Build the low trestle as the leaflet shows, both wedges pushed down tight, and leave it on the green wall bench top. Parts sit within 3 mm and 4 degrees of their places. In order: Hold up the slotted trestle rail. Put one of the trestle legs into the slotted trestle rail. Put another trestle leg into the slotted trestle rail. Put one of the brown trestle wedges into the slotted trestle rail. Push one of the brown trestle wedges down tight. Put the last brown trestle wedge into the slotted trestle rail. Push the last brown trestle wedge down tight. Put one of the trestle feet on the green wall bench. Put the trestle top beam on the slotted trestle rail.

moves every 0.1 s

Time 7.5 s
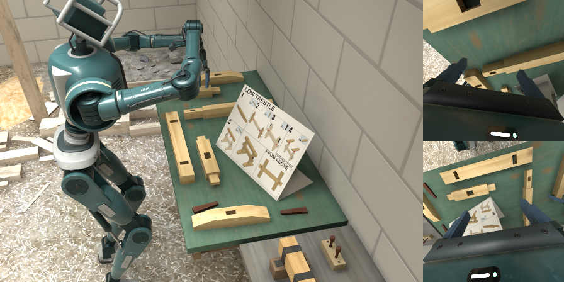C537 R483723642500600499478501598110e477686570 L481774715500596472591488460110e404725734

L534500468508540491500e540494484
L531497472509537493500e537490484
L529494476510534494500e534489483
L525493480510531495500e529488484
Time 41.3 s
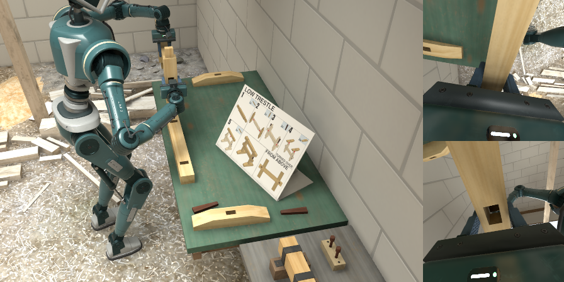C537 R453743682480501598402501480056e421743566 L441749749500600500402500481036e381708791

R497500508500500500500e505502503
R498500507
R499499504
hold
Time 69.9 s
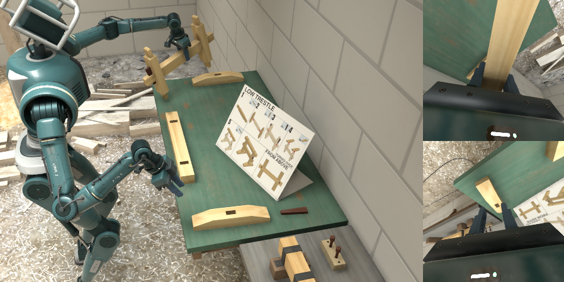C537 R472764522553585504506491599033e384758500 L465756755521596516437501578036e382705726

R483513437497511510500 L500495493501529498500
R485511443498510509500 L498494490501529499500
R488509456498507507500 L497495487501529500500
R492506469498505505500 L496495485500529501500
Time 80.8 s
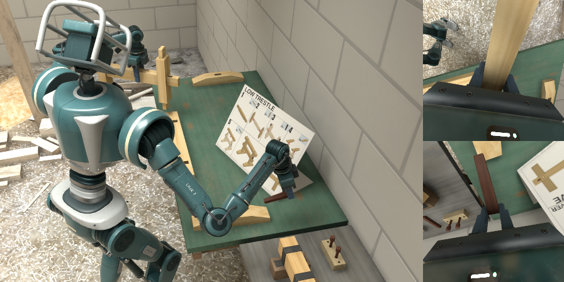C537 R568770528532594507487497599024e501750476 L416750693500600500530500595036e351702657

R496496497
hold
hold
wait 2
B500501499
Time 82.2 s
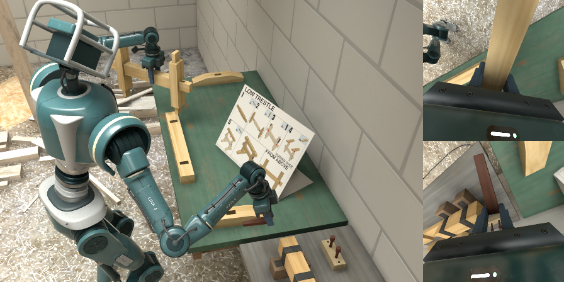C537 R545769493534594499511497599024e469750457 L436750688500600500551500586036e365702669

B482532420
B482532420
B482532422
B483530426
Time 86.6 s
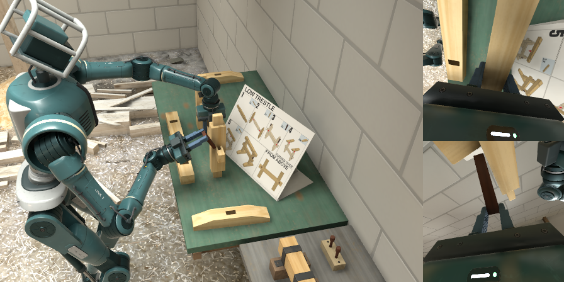C537 R495737571588458520469480593024e425765488 L498770617500600500598500522036e429711644

R518496503498500511500
R519496503497500511500
R516497503497500510500
R510498502498500507500
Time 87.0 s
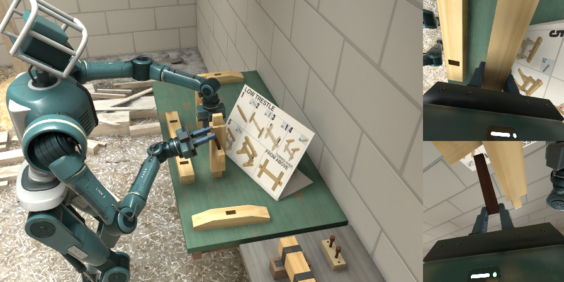C537 R502736572594472521473480594024e427764490 L498770617500600500598500522036e429711644

R505501501499500504500
R503504501500500502500
R501505500500500501500
R500503500500500502500
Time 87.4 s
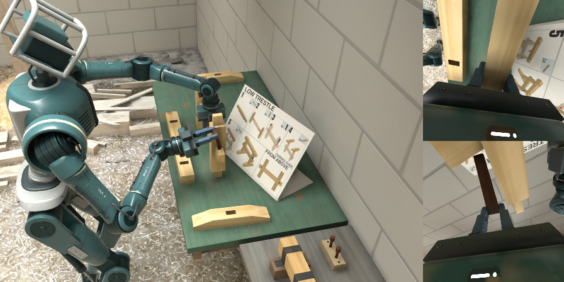C537 R503737572595476521473479594024e427764491 L498770617500600500598500522036e429711644

R499501500499500504500
R500500500498500507500
R506502501497500511500e507496503
R511504503497500515500e511494506
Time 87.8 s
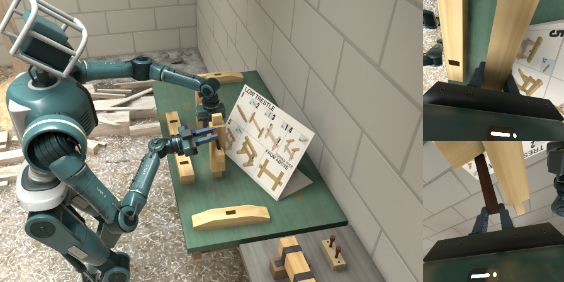C537 R504737572597485522475479595024e428763492 L498770617500600500598500522036e429711644

R510507504497500514500
R506508504498500509500
R503510502499500505500
R502509501
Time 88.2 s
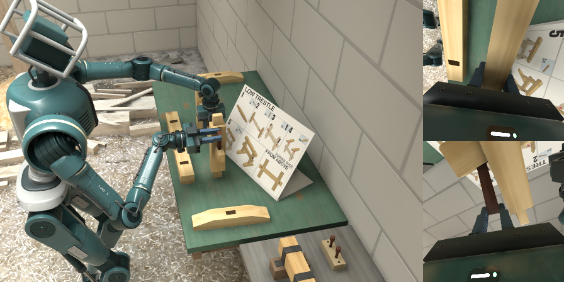C537 R507740574598500522479478595024e430762494 L498770617500600500598500522036e429711644

R501507501
hold
hold
hold
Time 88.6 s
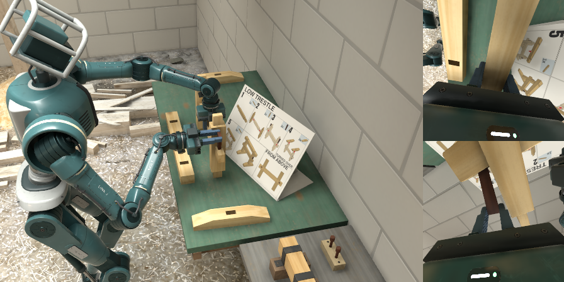C537 R507742574598501522479478595024e430762494 L498770617500600500598500522036e429711644

R500501500499500500510
R500501500499500500509
hold
hold
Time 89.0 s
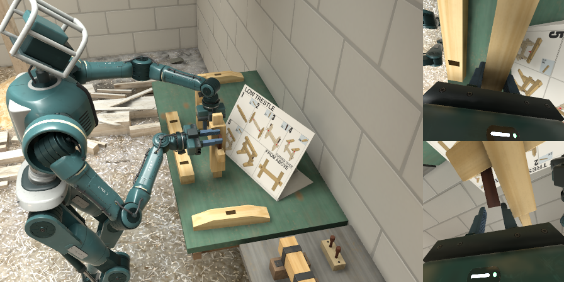C537 R508742573598501522479479595033e430762494 L498770617500600500598500522036e429711644

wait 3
R502496501496500499500
R504490499491499498500
R508484496487499497500
R510483490485500496500
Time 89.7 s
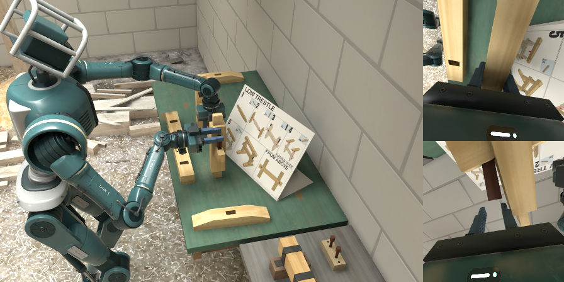C537 R509738573597501523478490597033e433760493 L498770617500600500597500522036e429711644

R510496479489501497500e507490479
R509510472e498495472
R505518479
R501519493
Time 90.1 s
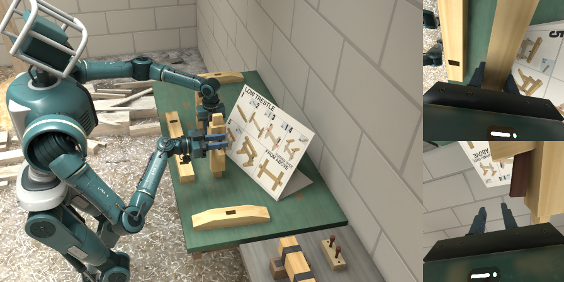C537 R512740564598501522478500598033e433757484 L498770617500600500597500522036e429711644

R498513507
R497506514
R497503515
R497502511
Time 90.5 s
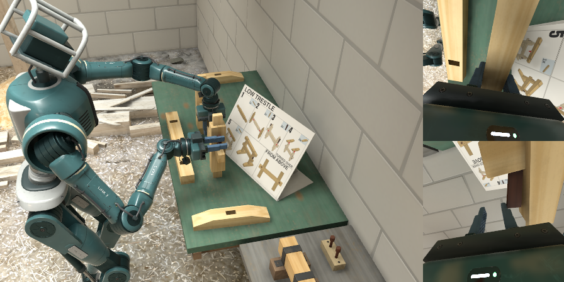C537 R512744568598501521479500598033e432759488 L498770617500600500597500522036e429711644

R498503507
R499505503
R499508503
R499511503
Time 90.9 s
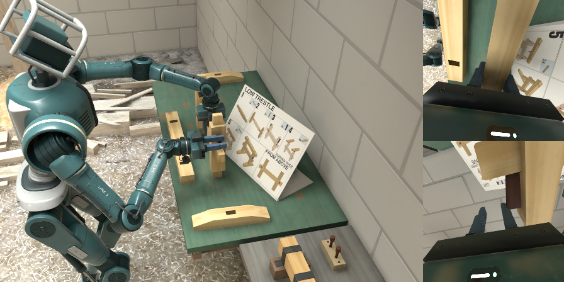C537 R512745569598500521479499598033e432760489 L498770617500600500597500522036e429711644

R499512503
R498513502 L500501499
R498510502
hold
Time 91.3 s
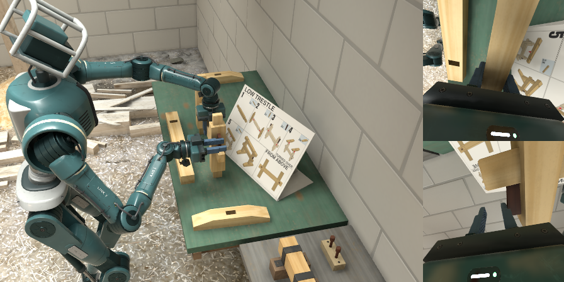C537 R511748569598500521479499598033e430761489 L498770617500600500597500522036e429711644

hold
hold
R501498498
R502493494
R502488494e506494492
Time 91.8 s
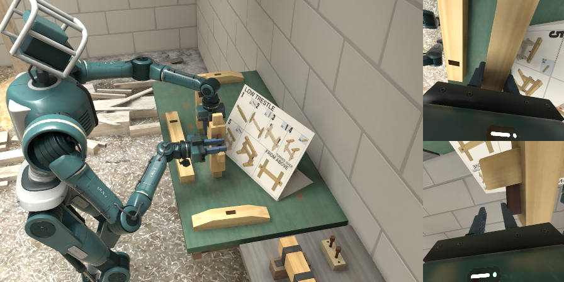C537 R512747568598501522478500598033e431760488 L498770617500600500597500522036e429711644

R501488496
R500492501
R499498503
R498500507
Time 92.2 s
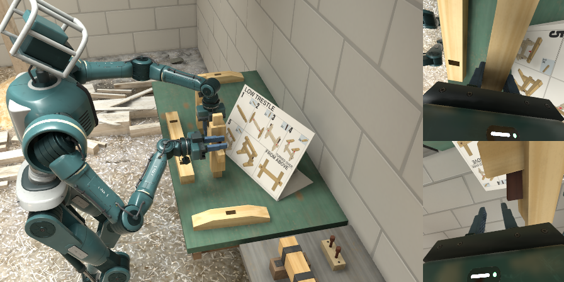C537 R512744568598501522478500598033e432759488 L498770617500600500597500522036e429711644

R498501508
R499502505
R500504502
R500506500
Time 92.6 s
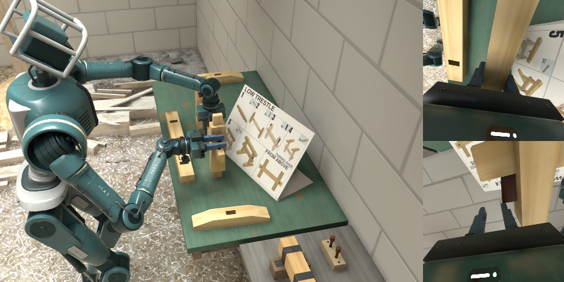C537 R511745570598501521479500598033e432760490 L498770617500600500597500522036e429711644

R500508500
R500509500
R500509500
R500507500
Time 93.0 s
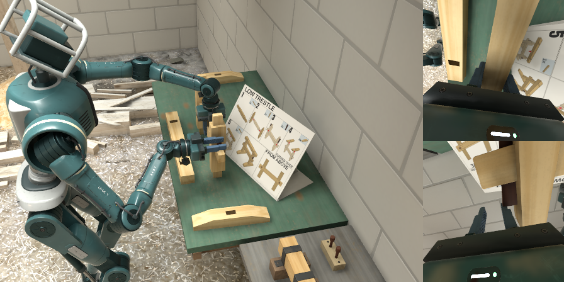C537 R511747570598500522478499598033e431760490 L498770617500600500597500522036e429711644

hold
hold
R501501495
R502496492
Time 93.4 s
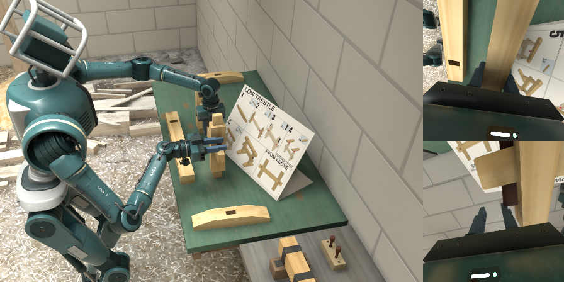C537 R511747569598500522478499598033e431761489 L498770617500600500598500522036e429711644

R502489493
R501484499
R498488508e507496506
R497496514
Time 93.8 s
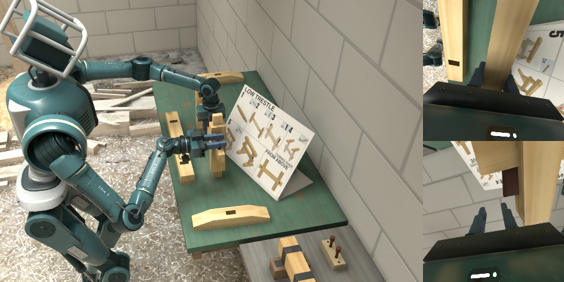C537 R511743570598501522478500598033e433759489 L498770617500600500598500522036e429711644

R497504512
R499509506
R499511502
R500509501
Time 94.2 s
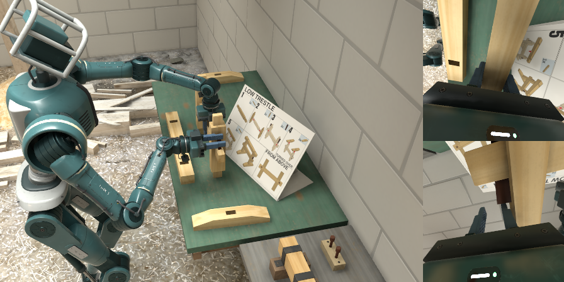C537 R511746572598501521479500598033e432760492 L498770617500600500598500522036e429711644

R500506500
R500504500
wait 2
R500501500
hold
R500502500
R500502501
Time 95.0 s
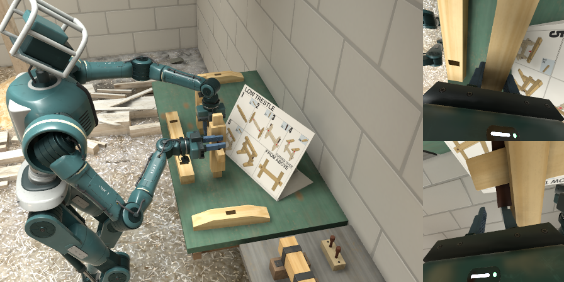C537 R511747572598500522478500598033e432761492 L498770617500600500597500522036e429711644

hold
hold
R500503500
R500504500
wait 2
R496493491500500501540 L500499500
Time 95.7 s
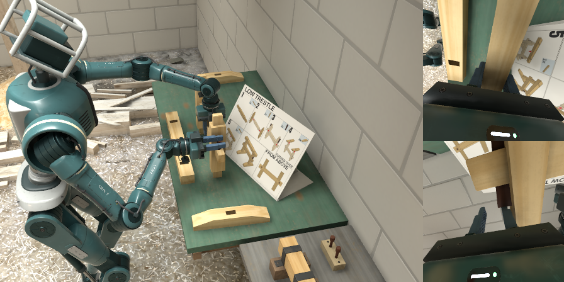C537 R511747572598500522478499598033e431761492 L498770617500600500597500522036e429711644

R490482480500500500540 L500498500
R480474466498499499540e497493464 L500496500
R474477459496497499540e494489451 L500495500
R476487466489491498537 L500492500
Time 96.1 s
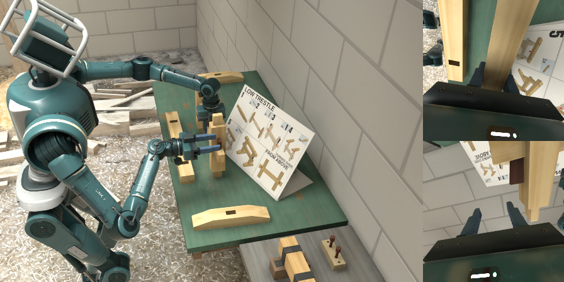C537 R503739561597501524476502597061e430758478 L498770617500600500598500522036e429711644

R483497478481485496500 L500488500
R488504486477482495500 L501484500
R490505489477482495500 L500480500
R490506490477482495500 L500474500
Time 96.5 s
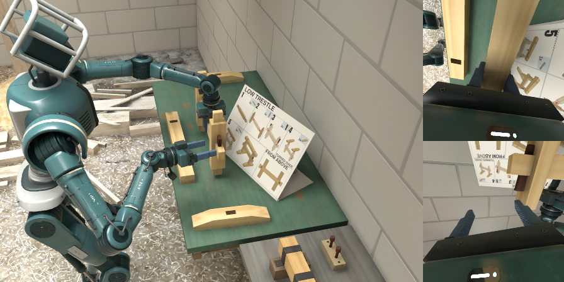C537 R497740554589505545456531584089e429746458 L498766617500600500598500522036e429709645

R489507489477482495500 L500470501
R488507488477481495500 L500470500
R489507488477481496500 L499473500e499484502
R489507488477482496500 L499478500
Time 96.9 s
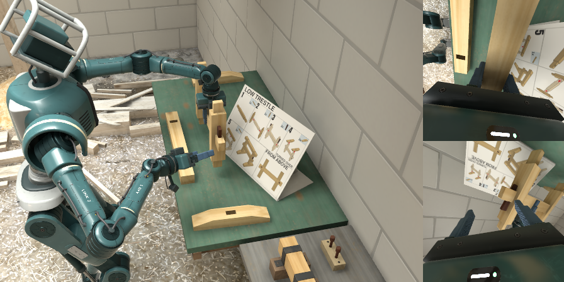C537 R492743549576518563440559555089e428729444 L498755617500600500598500522036e429704645

R490508488477482495500 L500484501
R492510489476481495500 L500491500
R495511488476481496500
R498511488476481496500
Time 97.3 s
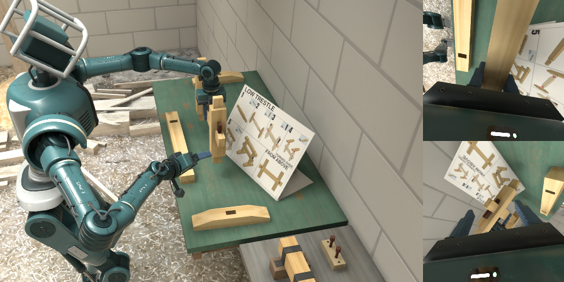C537 R489747544560537571435575515089e428713438 L498751617500600500598500522036e430702645

R500512488476482496500
R503512489477482495500
R505513490477481495500
R509514490477481496500
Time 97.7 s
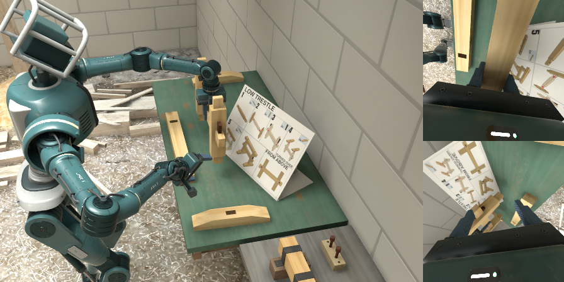C537 R490752540545557569441577474089e431700439 L498751617500600500598500522036e430702645

R512515490476481496500e518478515
R514516490476481496500
R517517490476481495500
R519518490477482496500
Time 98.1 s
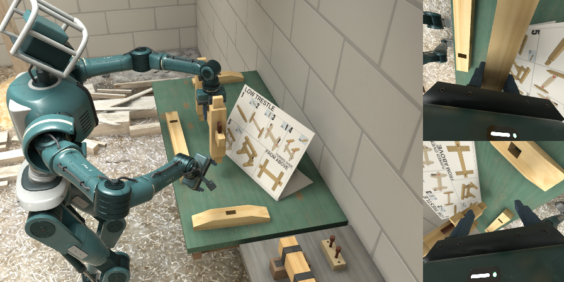C537 R497759535532576556458564436089e439693446 L498751617500600500598500522036e430702645

R521517490477482495500
R522516490477482495500
R523516490477482495500
R523516490477482496500e520493531
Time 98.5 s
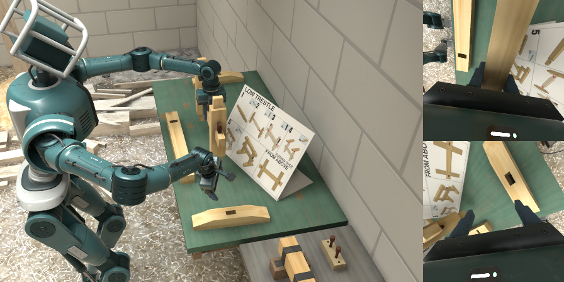C537 R506766531525590536481541411089e448692457 L498751617500600500598500522036e430702645

R523516489476482495500
R522513490478483495500
R520512491480485496500
R516509492485488497500
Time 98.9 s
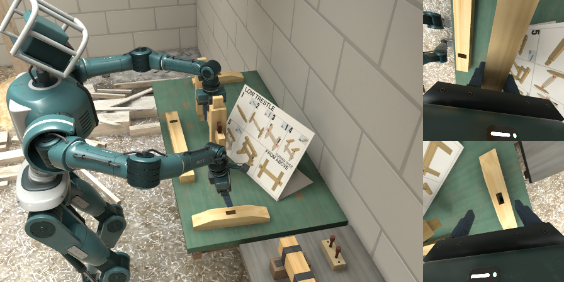C537 R515772527524596512506511401089e456690469 L498752617500600500598500522036e430702645

R511506495489491497500
R505503497494496498500
hold
hold
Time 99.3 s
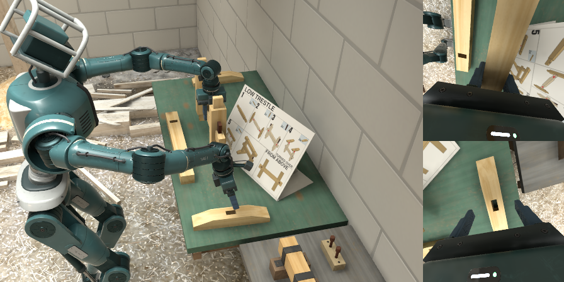C537 R518774525525597503514500401089e458691474 L499751617500600500598500522036e430702645

hold
hold
hold
R500498500
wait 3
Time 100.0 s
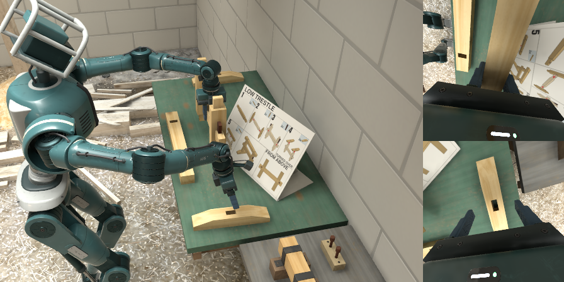C537 R518774526525597504514500401089e457691473 L498752617500600500598500522036e430702645

R497511499
R495523499500499500500e502508503
R494535499e504514507
R495537501e503521505
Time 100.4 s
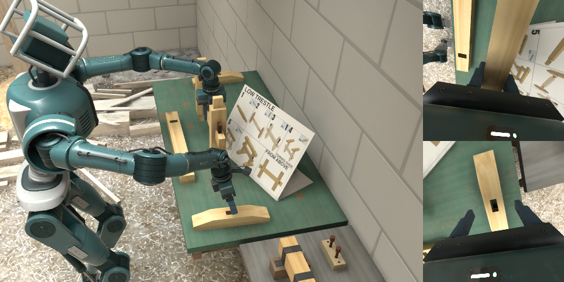C537 R517782525525597504515500401089e458694475 L499751617500600500598500522036e430702645

R496534500e501526502 Le501497499
R498526500
R501519500
R501515501
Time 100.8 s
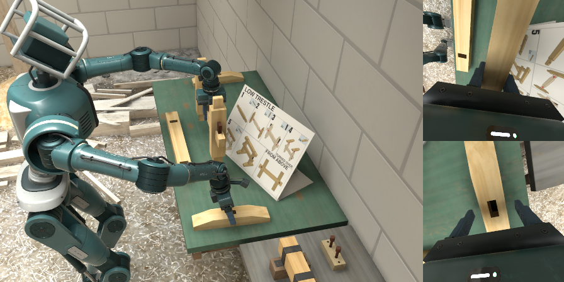C537 R516794525525597504515500401089e459702476 L499752617500600500598500522036e430702645

R501514501
R501512500
R501510500
R501509500
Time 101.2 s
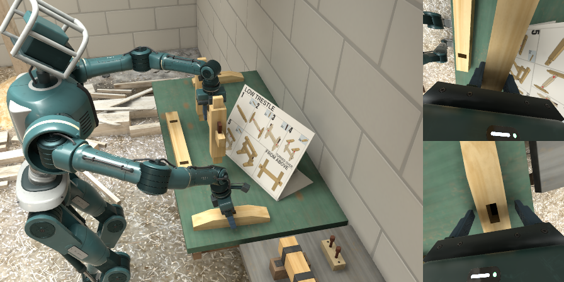C537 R517799526525597504515500401089e459706478 L499751617500600500598500522036e430701645

R501510500
R501510500
R501506500
hold
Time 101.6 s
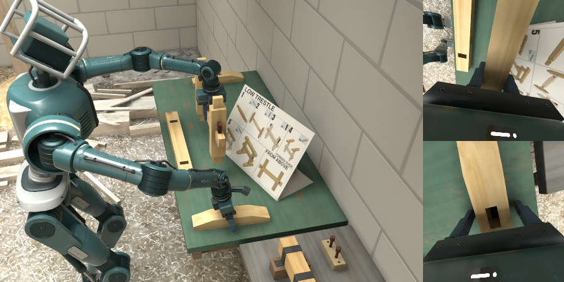C537 R517803526525597504515500401089e459708479 L498751617500600500598500522036e430701645

hold
R500501500500500500460
R500501500500500500460
R500501499500500500460
